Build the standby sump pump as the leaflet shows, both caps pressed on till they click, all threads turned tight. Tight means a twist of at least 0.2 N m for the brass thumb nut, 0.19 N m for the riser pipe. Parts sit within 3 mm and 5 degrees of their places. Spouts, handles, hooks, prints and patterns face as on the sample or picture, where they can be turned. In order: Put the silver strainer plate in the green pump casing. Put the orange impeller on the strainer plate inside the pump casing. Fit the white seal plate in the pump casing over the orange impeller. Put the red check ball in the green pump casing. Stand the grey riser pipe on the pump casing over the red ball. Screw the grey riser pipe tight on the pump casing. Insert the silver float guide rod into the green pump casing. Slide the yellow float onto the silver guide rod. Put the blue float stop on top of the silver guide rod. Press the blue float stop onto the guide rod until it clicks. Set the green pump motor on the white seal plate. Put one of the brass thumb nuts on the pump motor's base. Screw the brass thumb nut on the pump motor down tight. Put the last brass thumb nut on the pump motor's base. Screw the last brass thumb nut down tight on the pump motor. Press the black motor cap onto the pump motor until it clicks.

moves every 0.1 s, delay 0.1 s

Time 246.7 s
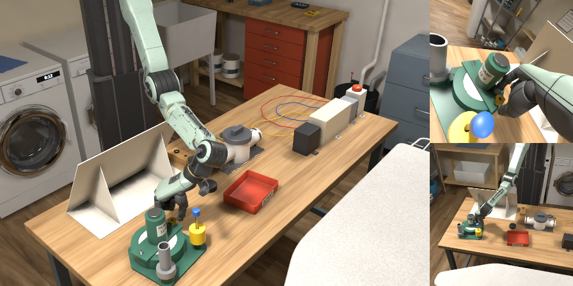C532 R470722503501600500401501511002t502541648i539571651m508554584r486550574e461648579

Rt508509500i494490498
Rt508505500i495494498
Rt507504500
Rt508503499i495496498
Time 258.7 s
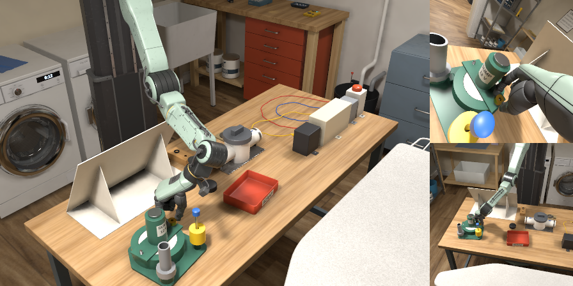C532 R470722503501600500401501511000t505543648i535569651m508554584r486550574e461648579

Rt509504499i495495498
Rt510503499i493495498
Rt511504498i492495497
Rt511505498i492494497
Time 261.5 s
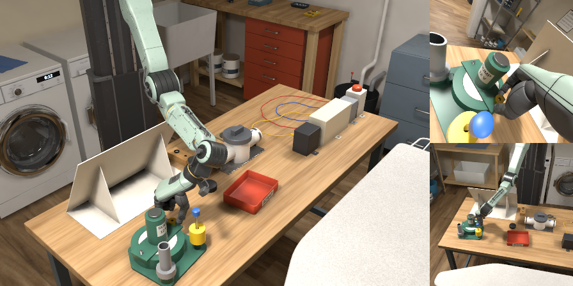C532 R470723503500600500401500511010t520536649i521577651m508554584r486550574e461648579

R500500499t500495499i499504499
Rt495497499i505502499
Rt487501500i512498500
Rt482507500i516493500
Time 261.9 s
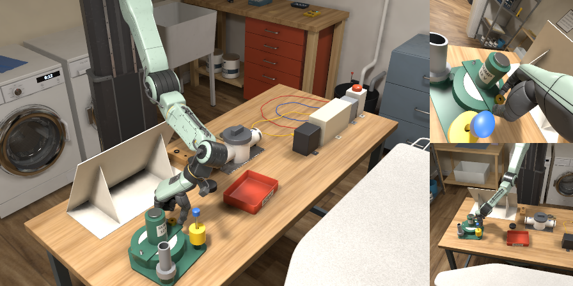C532 R470723503501600500401501511016t518532648i523580651m508554584r486550574e461648579

Rt485509500i514491500
Rt494510500i506491499
Rt503510500i499491499
Rt507510500i494490498
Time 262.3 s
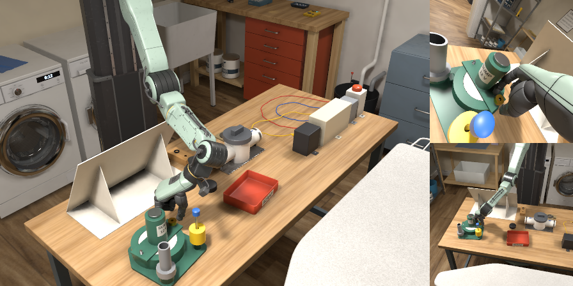C532 R470723503501600500401501511002t502541648i538571651m508554584r486550574e461648579

Rt508505500i495493499
Ri495495498
Rt508503499i495495498
Rt509503499i494496498
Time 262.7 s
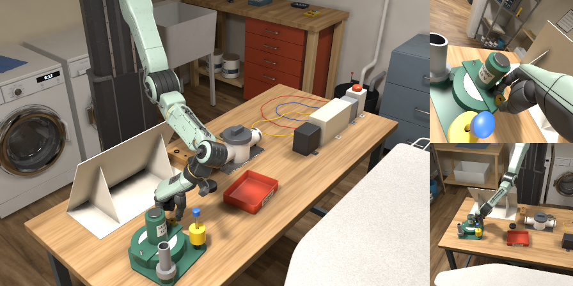C532 R469723503501600500401501511000t506542649i534570651m508554584r486550574e461648579

Rt510503498i493496497
Rt511504498i492495497
Rt512505498i493494497
Rt511507498i494493498
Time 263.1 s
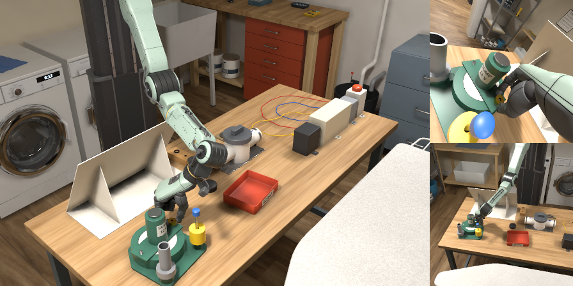C532 R469723503500600500401500511008t514537649i525575651m508554584r486550574e461648579

Rt509508498
Rt505499500i497501500
Rt503496500i499503500
Rt502495500i499505500
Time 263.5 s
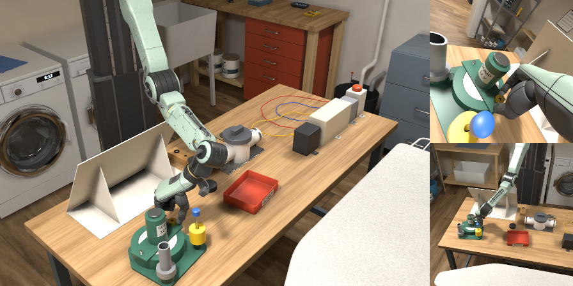C532 R470723503500600500401500511011t521535649i521578651m508554584r486550574e461648579

Rt497496500i502503500
Rt489500500i508500500
Rt483505500i515495500
Rt483509500i516492500
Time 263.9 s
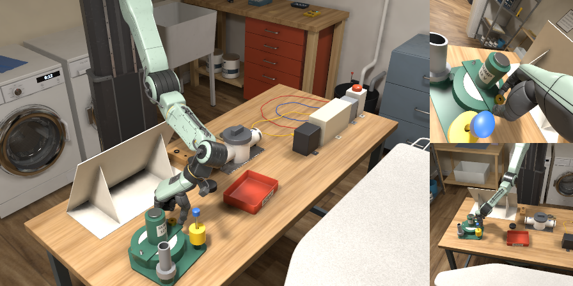C532 R470723503501600500401501511014t511533649i529579651m508554584r486550574e461648579

Rt490509499i510491499
Rt499510499i501491499
Rt506510499i495490498
Rt508509499i494491498
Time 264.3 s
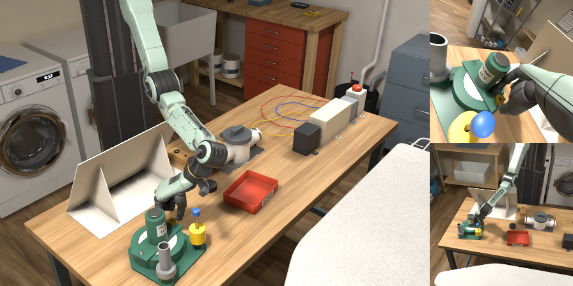C532 R470723503501600500401501511000t503543648i538569651m508554584r486550574e461648579

Rt508504500i495494498
Rt508503500i495495498
Rt509503500i494495498
Rt511503499i494495498
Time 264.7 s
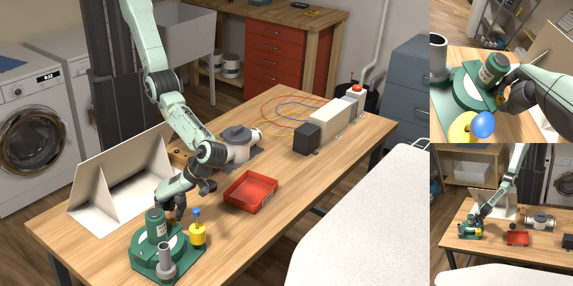C532 R469723503501600500401501511001t506542649i533571651m508554584r486550574e461648579

Rt512503498i493495497
Rt513505498i493494497
Rt513506497i493493497
Rt511508498i494492498
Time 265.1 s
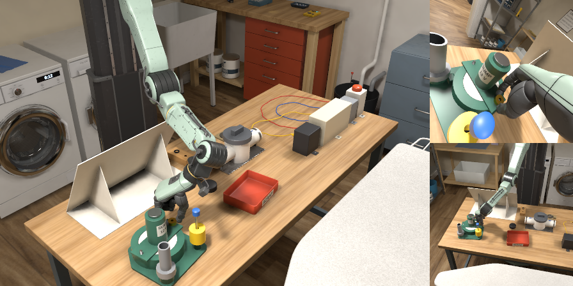C532 R469723503500600500401500511009t513537649i526575651m508554584r486550574e461648579

Rt509509498i497491498
Rt503498500i498501500
Rt501495500i499504500
Rt499495500i500504500
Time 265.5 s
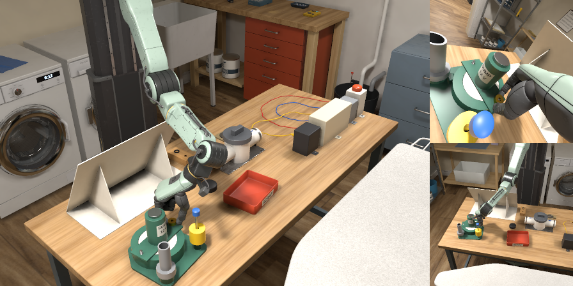C532 R469723503500600500401500511011t521535649i520577651m508554584r486550574e461648579

Rt493498500i506502500
Rt486503500i514497500
Rt482508500i516493500
Rt487510499i513491499
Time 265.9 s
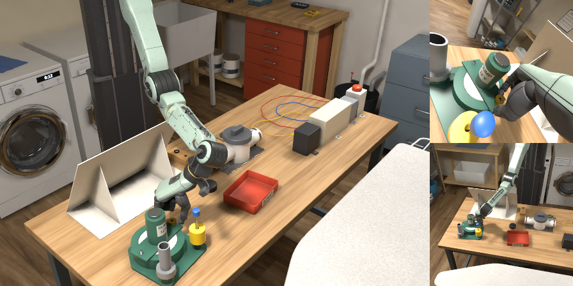C532 R470723503501600500401501511012t508534649i533577651m508554584r486550574e461648579

Rt495510499i504491499
Rt504510499i497491498
Rt508509500i494490498
Rt508505500i495494498
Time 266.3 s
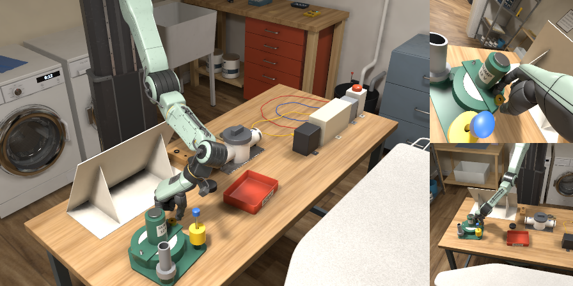C532 R470723503501600500401501511000t504544648i536569650m508554584r486550574e461648579

Rt508503500
Rt509503499i495495498
Rt509503499i494496498
Rt511503499i493496498
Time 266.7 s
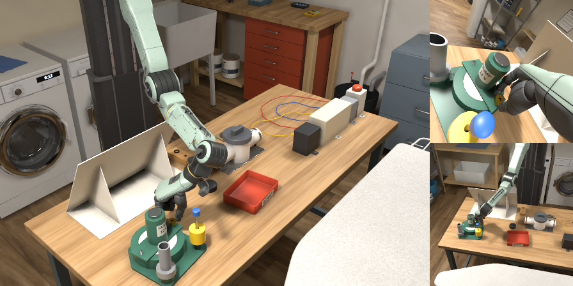C532 R469723503501600500401501511002t508541648i533571651m508554584r486550574e461648579

Rt511504498i492495497
Rt512505498i493494498
Rt511507498i494493498
Rt509508498
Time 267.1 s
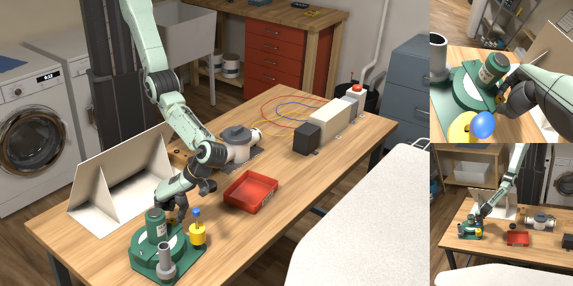C532 R469723503500600500401500511009t516537649i523576651m508554584r486550574e461648579

Rt505499500i497501500
Rt503496500i498504500
Rt502495500i499504500
Rt496496500i503503500
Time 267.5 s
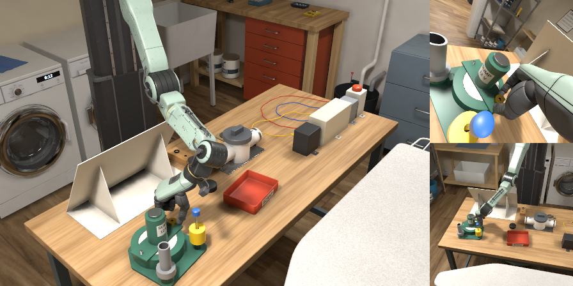C532 R470723503501600500401501511014t521533649i520579651m508554584r486550574e461648579

Rt488500500i511499500
Rt482506500i516494500
Rt483509499i515491499
Rt492510499i508491499
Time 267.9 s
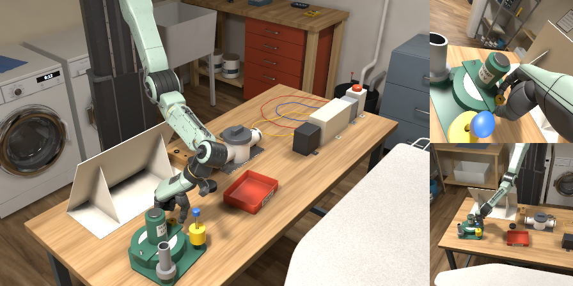C532 R470723503501600500401501511011t507534649i534577651m508554584r486550574e461648579

Rt501510500i499491499
Rt507510499i494491498
Rt509506500
hold
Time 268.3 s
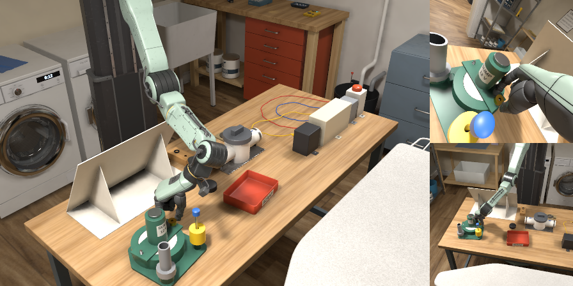C532 R470723503501600500401501511000t504544648i536569651m508554584r486550574e461648579

Rt509503500i496495498
Rt509503499i494495498
Rt511503499i493496498
Rt512504498i492495497
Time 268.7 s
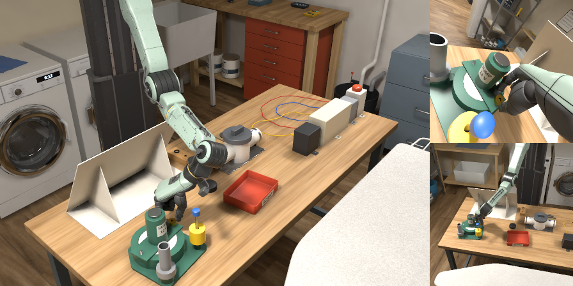C532 R469723503500600500401501511002t507541648i532572651m508554584r486550574e461648579

Rt513505498i493494497
Rt512507498i493493498
Rt511508498
Rt506500500i497500500
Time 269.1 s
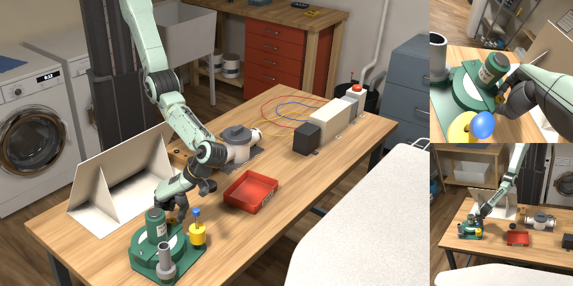C532 R469723503500600500401500511010t518536649i522577651m508554584r486550574e461648579

Rt503497500i498502500
Rt502495499i499504499
Rt499496499i501503499
R500501500t491499500i508501500
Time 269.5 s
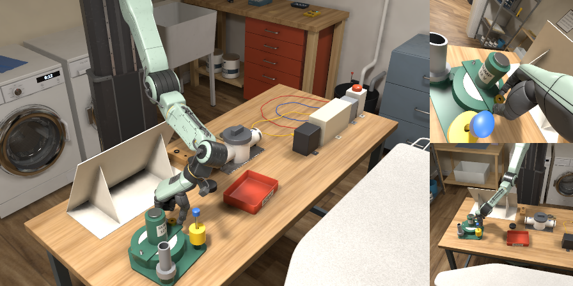C532 R470723503501600500401501511015t521532648i521580651m508554584r486550574e461648579

Rt484504500i514496500
Rt482508500i516492500
Rt488509500i510491500
Rt498509500i503491499
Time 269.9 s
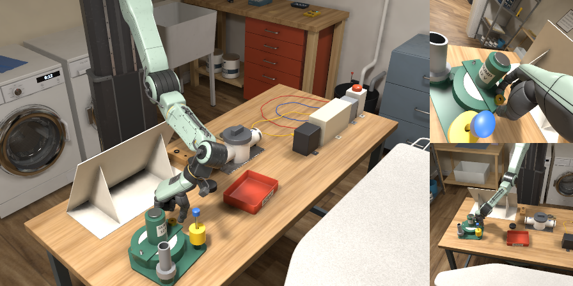C532 R470723503501600500401501511007t502538648i538574651m508554584r486550574e461648578

Rt505510499i496490498
Rt508510499i494490498
Rt507505500i495494499
Rt508504500i496495498
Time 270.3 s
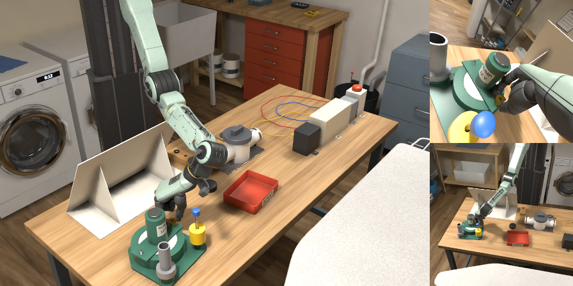C532 R470723503500600500401501511000t505544648i535569651m508554584r486550574e461648578

Rt509503500i495496498
Rt510503499i494496498
Rt511504498i493495497
Rt511504497i492495497
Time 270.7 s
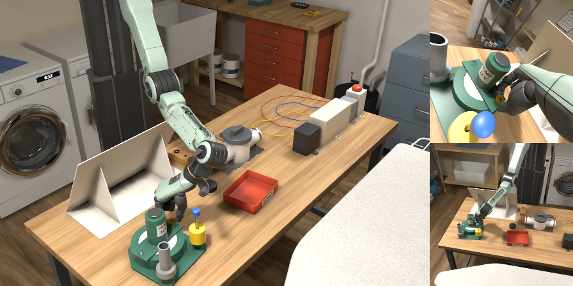C532 R469723503500600500401501511005t510540649i530573651m508554584r486550574e461648579

Rt511506497i492494497
Rt510507498
Rt508508498i497492498
Rt504498500i498502500
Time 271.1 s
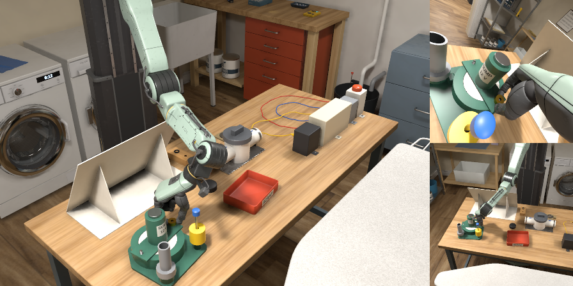C532 R469723503500600500401500511009t519536649i521576651m508554584r486550574e461648579

Rt503495500i499504500
Rt500495500i499504500
Rt494497500i505502500
Rt487502500i512499500
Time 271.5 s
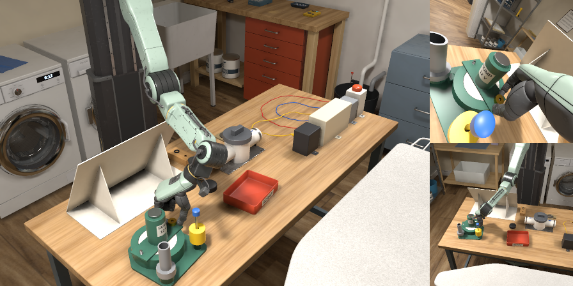C532 R470723503501600500401501511016t520532648i521580651m508554584r486550574e461648578

Rt482507500i516494500
Rt485509500i514492500
Rt493509500i506491500
Rt503510500i499491499
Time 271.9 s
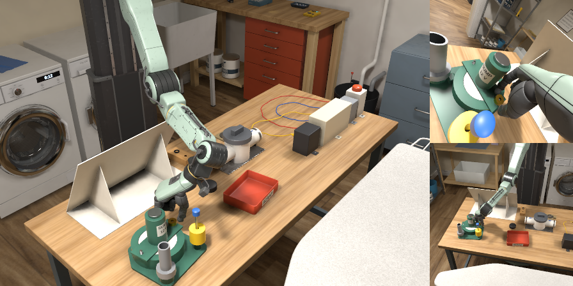C532 R470723503501600500401501511004t501539649i539572651m508554584r486550574e461648578

Rt508510499i494490498
Rt509506500
Ri495494498
Rt508503499i495495498
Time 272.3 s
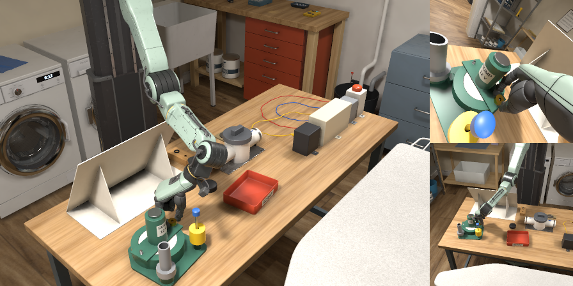C532 R470723503501600500401501511000t505544649i535569651m508554584r486550574e461648578

Rt509503499i494495498
Rt511503498i493495497
Rt512504498i492495497
Rt513505498i493494497
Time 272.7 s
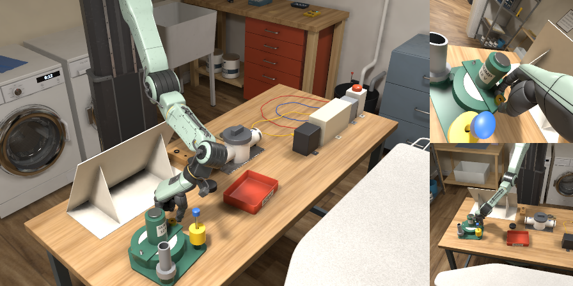C532 R469723503500600500401500511007t510538648i529574651m508554584r486550574e461648578

Rt512507498i493493498
Rt510509498
Rt505500500i497500500
Rt503497500i499502500
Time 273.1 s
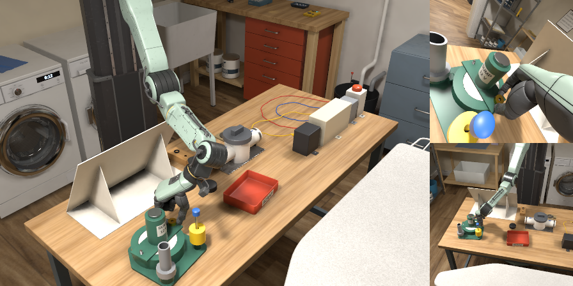C532 R469723503500600500401500511010t519536649i521577651m508554584r486550574e461648579

Rt502495500i500504500
Rt498496499i502503499
Rt490500499i509500499
Rt483505500i515495500
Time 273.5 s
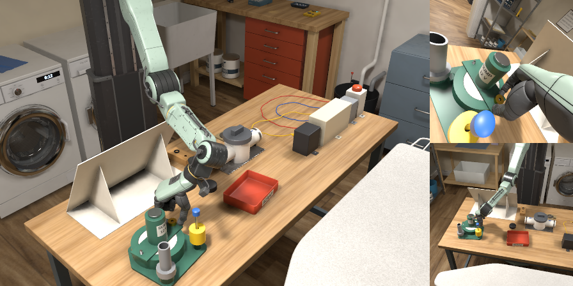C532 R470723503501600500401501511016t518532648i523580651m508554584r486550574e461648578

Rt483509500i516492500
Rt489509500i509491500
Rt499510500i501491499
Rt506510499i495490498
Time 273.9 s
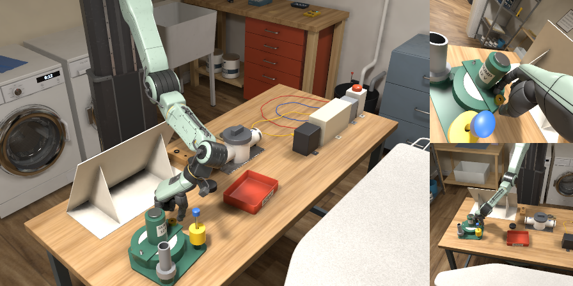C532 R470723503501600500401501511004t501540649i538572651m508554584r486550574e461648578

Rt508509499i494491498
Rt508504500i496494499
Rt508503500i495495498
Rt509503500i495495498
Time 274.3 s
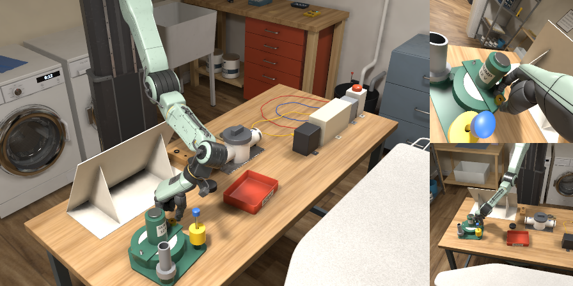C532 R470723503500600500401501511000t505543649i535570651m508554584r486550574e461648578

Rt510503498i493496497
Rt511504498i493495497
Rt512504498i492495498
Rt511506498i493493498
